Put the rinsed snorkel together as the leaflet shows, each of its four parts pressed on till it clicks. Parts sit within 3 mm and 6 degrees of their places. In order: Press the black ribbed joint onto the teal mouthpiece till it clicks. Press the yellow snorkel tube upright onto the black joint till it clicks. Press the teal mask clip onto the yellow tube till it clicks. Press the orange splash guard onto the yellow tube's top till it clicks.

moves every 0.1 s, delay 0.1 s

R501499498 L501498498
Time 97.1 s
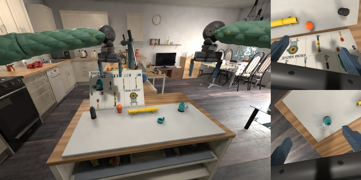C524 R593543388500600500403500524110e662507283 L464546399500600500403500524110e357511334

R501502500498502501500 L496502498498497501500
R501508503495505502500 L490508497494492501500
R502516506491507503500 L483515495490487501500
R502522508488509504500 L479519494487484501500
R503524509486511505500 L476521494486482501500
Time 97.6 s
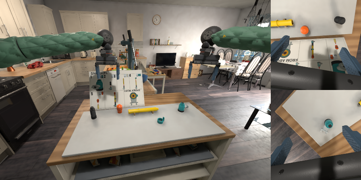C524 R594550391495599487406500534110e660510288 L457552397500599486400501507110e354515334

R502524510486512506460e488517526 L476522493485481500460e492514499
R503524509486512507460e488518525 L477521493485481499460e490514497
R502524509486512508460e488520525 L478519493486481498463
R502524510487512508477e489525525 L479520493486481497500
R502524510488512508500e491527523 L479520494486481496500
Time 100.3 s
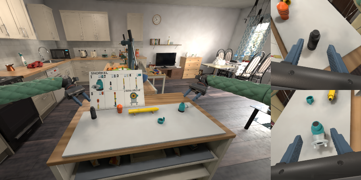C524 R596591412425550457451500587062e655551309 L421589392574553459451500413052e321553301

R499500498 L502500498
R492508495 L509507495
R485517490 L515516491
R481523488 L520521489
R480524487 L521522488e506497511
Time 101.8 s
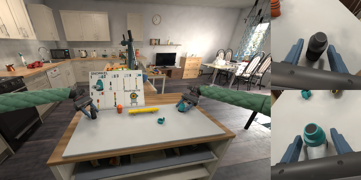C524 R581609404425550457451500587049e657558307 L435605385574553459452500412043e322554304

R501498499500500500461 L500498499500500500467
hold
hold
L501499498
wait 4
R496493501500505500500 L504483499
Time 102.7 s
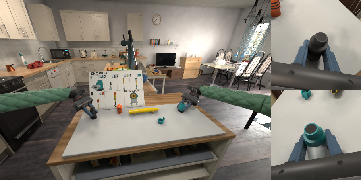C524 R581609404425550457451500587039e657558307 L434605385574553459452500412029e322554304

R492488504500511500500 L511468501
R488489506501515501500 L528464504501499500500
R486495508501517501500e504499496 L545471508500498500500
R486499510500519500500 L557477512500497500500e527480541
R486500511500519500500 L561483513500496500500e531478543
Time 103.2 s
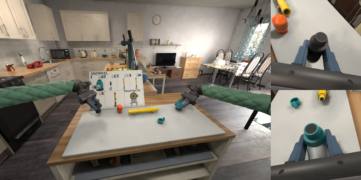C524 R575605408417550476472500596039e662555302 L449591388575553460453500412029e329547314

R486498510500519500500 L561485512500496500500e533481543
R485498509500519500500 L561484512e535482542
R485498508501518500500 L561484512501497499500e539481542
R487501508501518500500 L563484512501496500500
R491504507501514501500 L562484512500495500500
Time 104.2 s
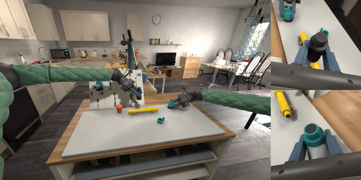C524 R564608416415550516519500598039e666553295 L516577402579553471466500406029e369527351

L564495514500491499500e554491529
L563498515500490499500
L562503515501488500500
L561508515501487500500
L554511513501487499500e554493517
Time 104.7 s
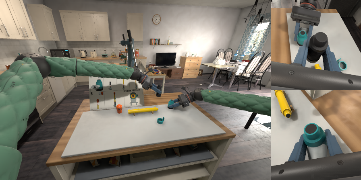C525 R564608416415550516519500598039e666553295 L551578410583553485483499401029e397521363

L546514511501489499500e550498515
L533516507501493500500
L519518503500497500500
L508511501
hold
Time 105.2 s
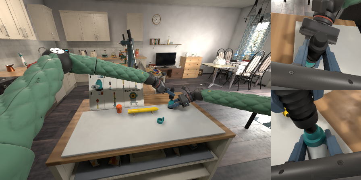C524 R564608416415550516519500598039e666552295 L570586415585553496496500400029e411520367

L498499499
hold
hold
hold
R498499500 L498499499
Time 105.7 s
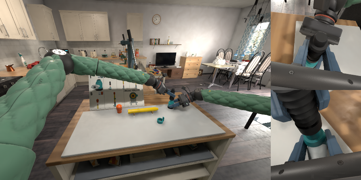C524 R564608416415550516519500598039e666553295 L570587415585553496496500400029e412520367

R497499500 L497499499
hold
hold
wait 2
L499499499
L499501499
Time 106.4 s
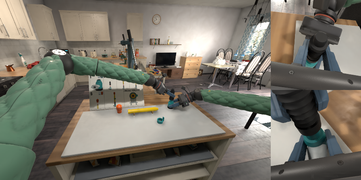C524 R564608416415550516519500598039e666553295 L570587415585553496496500400029e412520367

L499503499
L499504499
L499504499
L499504500
L498504500
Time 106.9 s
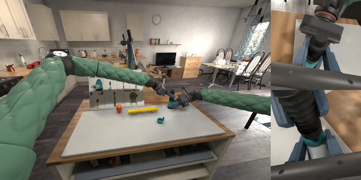C524 R563608416415550516519500598039e666552295 L570590415585553496496500400029e412522368

L498505499
L498506499
L498507499
L498509500
L499510500
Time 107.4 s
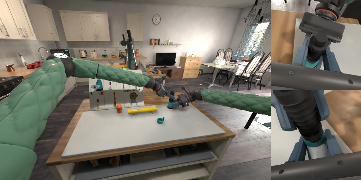C524 R564608416415550516519500598039e666553296 L570591415585552497496500400029e412525369

L499510500
L499512499
R499499500500500500500 L499499500500500500500
L499499500500500501500
hold
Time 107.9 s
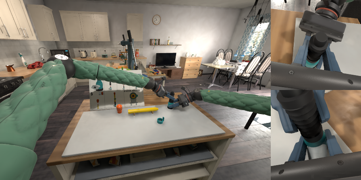C524 R564608417415550516519500598039e666553296 L570592416585552496496500400029e412525369

hold
hold
hold
L498497498500499501500
L498496498
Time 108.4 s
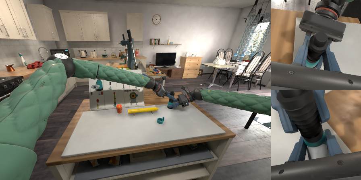C524 R563608416415550516519500598039e666552296 L570592415585553497496500400029e412523368

hold
hold
L498498499
hold
hold
hold
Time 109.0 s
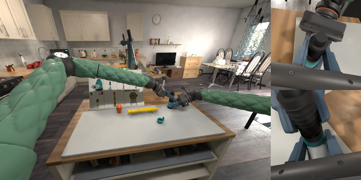C524 R563608416415550516519500598039e666552296 L570592415585553497496500400029e412523368

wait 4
L499498499500500500523
hold
hold
hold
L496497499
L485488499
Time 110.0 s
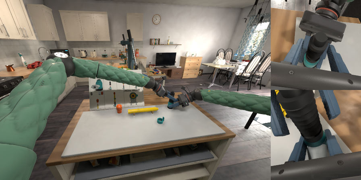C524 R563608416415550516519500598039e666552296 L570592415585553497496500400052e412523368

R499499499 L473480500500500501500
L465478499500499506500
L464485495500499513500
L471494492501498519500
L477503490500497523495
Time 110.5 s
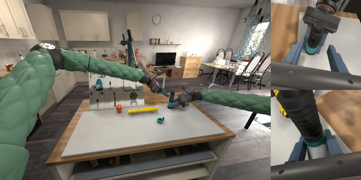C525 R564608416415550516519500598039e666552295 L555584414577563498498500400052e406503359

L479505490500497525500e540451483
L478505491500497526500e538464487
L477506491500497526500e534477493
L476506491499497526500e531486497
L476505490499497526500e529494501
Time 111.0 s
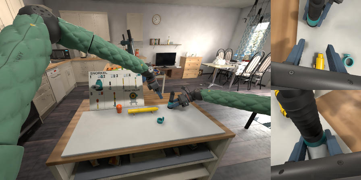C524 R564608416415550516519500598039e665552296 L543588410542591502504500400047e421482350

L477504490499497526500e528500504
L476503490498496526500e527506508
L477502489498496526500e525511511
L476502489498497526500e525515514
L477502489497497525500e524519516
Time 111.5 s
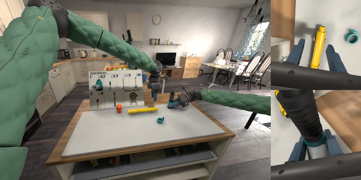C524 R563608416415550516519500598039e665552296 L530590404495600500510500401047e430482351

L477501489497497525500e522523518
L479501489497497524500e521526518
L483500491497498519500e517526517
L488500493498499514500e512524515
L493499496499499508500
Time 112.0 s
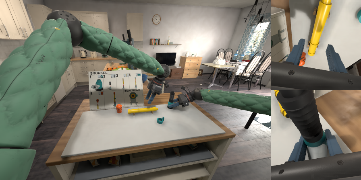C524 R563608416415550516519500598039e665552296 L520590400457590494515500401047e435490357

L497499498
hold
hold
L491515498
L483531497e489529516
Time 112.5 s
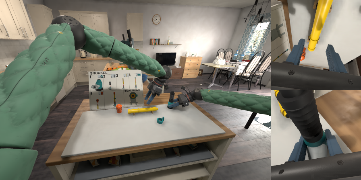C524 R563608416415550516519500598039e665552296 L519591399453588493516500401047e435492358

L480535497e483538520
L482530498
L485526497
L489520496
L493510497
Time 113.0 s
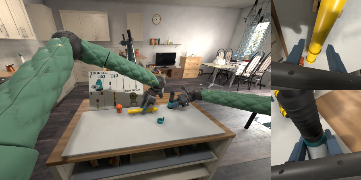C525 R563608416415550516519500598039e666552295 L510609398453588493516500401047e428503363

hold
hold
L499499499500500499460
L499499499500500499460
L499499500500500500460
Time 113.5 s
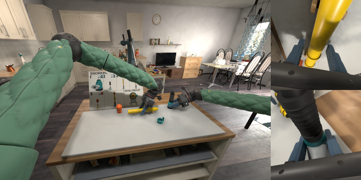C524 R563608416415550516519500598039e665552296 L509610397454588493516500401044e427504364

L499499500500500500467
hold
hold
hold
L499499499
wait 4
L500482499
L502466500500500498500
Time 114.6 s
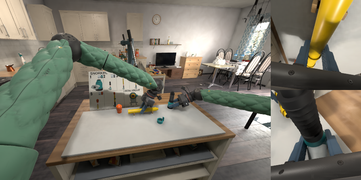C524 R563608416415550516519500598039e665552296 L509610397454588493516500401025e426503363

L510458503502500491500e491490494
L519460505503499484500e485495495
L527466508503499478500e482503498
L531472510504500475500
L533474510504500473500
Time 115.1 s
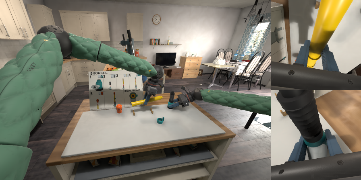C524 R563608416415550516519500598039e665552296 L519590401478598497516500401025e416499359

L533474509504500473500
L534472510505500473500
L533472510505500473500
L533472510504500473500e486521506
L533471509504500473500
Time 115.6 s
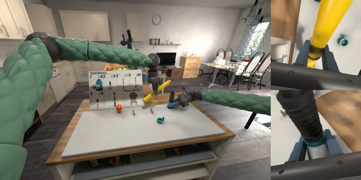C524 R564608416415550516519500598039e666552296 L538576406527596505516500401025e404506360

L533470509505499473500
L532470509505499473500
L532469510505500473500
L532469510505500473500
L531472509504500474500e503531512
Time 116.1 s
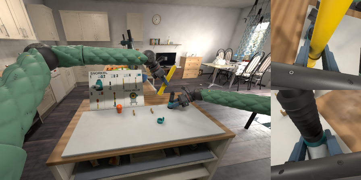C524 R564608416415550516519500598039e666552296 L557560412569571512517500401025e399517363

L529479508504500477500
L524494506503500484500
L519509503502500491500
L510510501
L502503499500500498500
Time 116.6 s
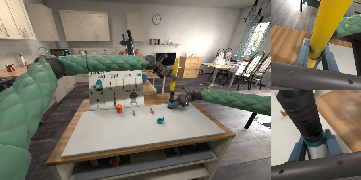C524 R564608416415550516519500598039e666552296 L570556416587548515517500401025e402526366

hold
L499498499
hold
L500499499
L500501499
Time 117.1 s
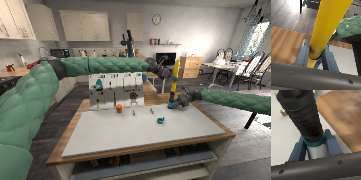C524 R564608416415550516519500598039e666552296 L570556416587547515517500401025e402527367

L500502499
L499503499
L499504499
L499504499
L499504499
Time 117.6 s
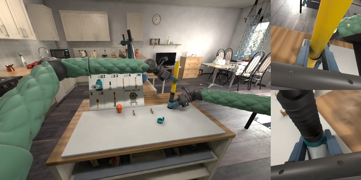C524 R564608416415550516519500598039e666553296 L570559416587547515517500401025e402528367

L499504499
L499504499
L499504499
L499505499
L499507499
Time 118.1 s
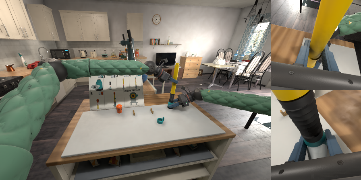C524 R564608416415550516519500598039e666553296 L570561416587547515517500401025e402529367

L500509499
L500511499
L501513500
L501516500
L500499500
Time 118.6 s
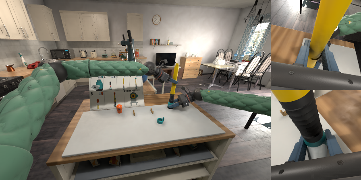C524 R564609417415550516519500598039e666553297 L570562416588545515517500401025e402531368

hold
L500499499
R500499499
hold
hold
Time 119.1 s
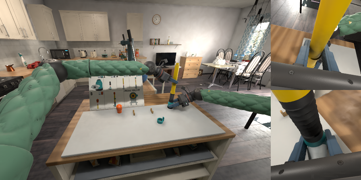C524 R564608416415550516519500598039e666553296 L570561416587546515517500401025e402530367

L499497499
L499496499
hold
L499496498
hold
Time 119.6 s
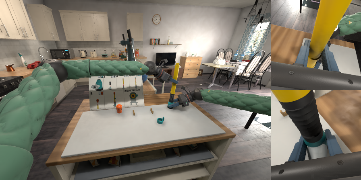C525 R564608416415550516519500598039e666553295 L570561416587546515517500401025e402530367

hold
L499498498
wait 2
L498498499
L498498499500500500522
hold
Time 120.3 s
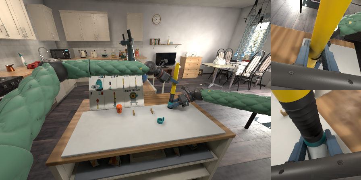C525 R564608416415550516519500598039e666553295 L570561416587546515517500401025e402530367

hold
hold
hold
L489492497
L476484494
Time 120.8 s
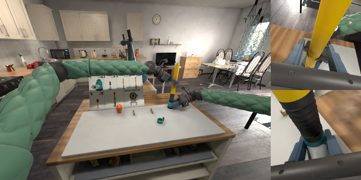C524 R564608416415550516519500598039e665552296 L569560416587547515517500401047e400529367

L464485488500500501500
L460494481500501501507
L462511473500503502500
L465528466499504502500e469519490
R499498500500502500500 L469536464499504502500
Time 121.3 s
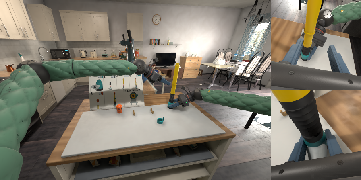C524 R564608416415550516519500598039e666553296 L550563405587549512514500401054e381531359

R500498500500505500500 L470538463500505503500
R500497500500510500500 L470538462500505503500
R501496500500515500500 L469538462500505502500
R501496500501518500500 L470537463499505502500
R501498501501520500500 L471535465499504503500e478520488
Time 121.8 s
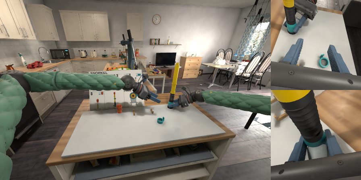C524 R564608417420550534539500592039e669548291 L533584385585552505505500400054e364542351

R501499502500520500500 L476530470500503503500e481513489
R501499501500518500500 L482521477500503502500e489513493
R501500500500514499500 L490512487
R501500500500509499500 L497504495
R501500499500505500500
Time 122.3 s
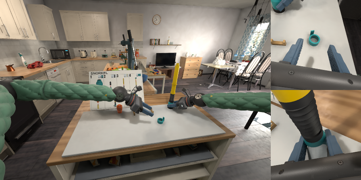C524 R565608418434550556564500577039e668533290 L525594375584554501502500400054e357546346

hold
hold
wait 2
L501498499
L502498498
L502498498
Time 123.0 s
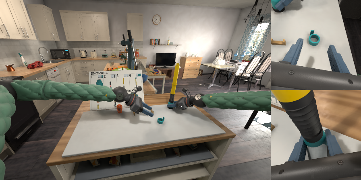C524 R565608418435550557566500575039e667532290 L525594375584555501502500400054e357546347

hold
hold
L510508499
L519518499
L524523499
L524523499500499500500
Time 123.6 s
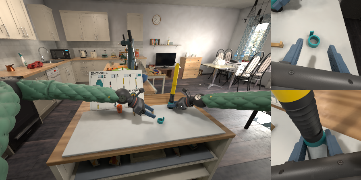C524 R565608418435550557566500575039e667532290 L531600376584555501502500400054e364546352

L521521499e526502518
L516516499
L513512499
L511512498
L507506498
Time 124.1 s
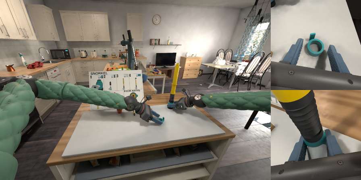C524 R565608418435550557566500575039e667532290 L540610376584555502502500400054e374547359

hold
hold
L500498498500500500460
L500499498500500500460
L500499498500500500460
L500499498500500500460
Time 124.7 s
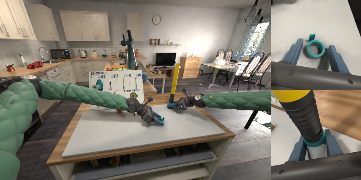C524 R565608418435550557566500575039e667532290 L541611376584555502502500400042e374547359

L501499499501500500464
hold
hold
hold
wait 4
L500482499500499500500
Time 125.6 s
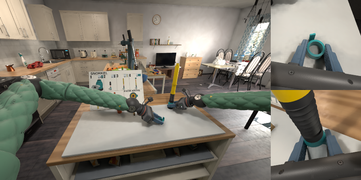C524 R565608418435550557566500575039e667532290 L541611376584554502502500400035e375547359

L501464501e500487498
L504453507500498500500e504480499
L508448514500496500500
L511443520500494500500
L512442523500493500500e514475502
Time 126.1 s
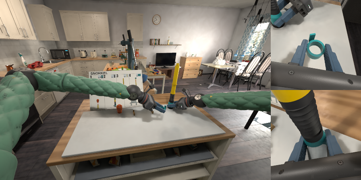C524 R565608418435550557566500575039e667532290 L544586382584555507508500400035e376535357

L512442524500493500500e516473502
L512439525501492500500
L512441525501492500500
L512440525500492500500e520476502
L512441525500493500500e522476502
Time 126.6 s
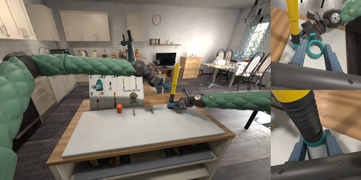C524 R565608418435550557566500575039e667532290 L551555396582555518522500402035e383518356

L512440525501493500500e523476501
L512441525501492500500e524477501
L512444525500492500500e526479502
L517457523500494499500e530484505
L521474519501496499500
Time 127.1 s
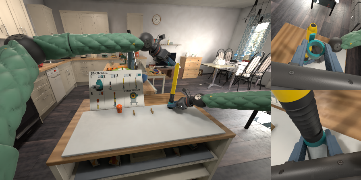C524 R565608418435550557566500575039e667531290 L559526410579555528534500406035e395504356

L523493515501497500500
L521503510
L513505505
hold
hold
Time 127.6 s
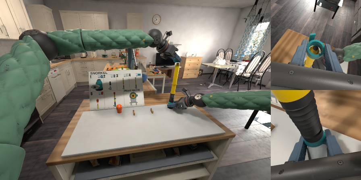C524 R564608418435550557566500575039e666531289 L567525415578555531537500407035e404502358

hold
hold
hold
L498499499
hold
hold
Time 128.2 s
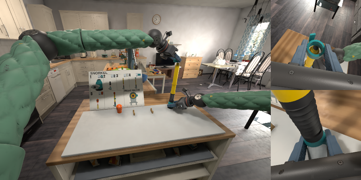C524 R565608418435550557566500575039e667531289 L567525415578555531537500407035e404502358

hold
L503500500
L508503500
L507506500
L503507500
L500508499
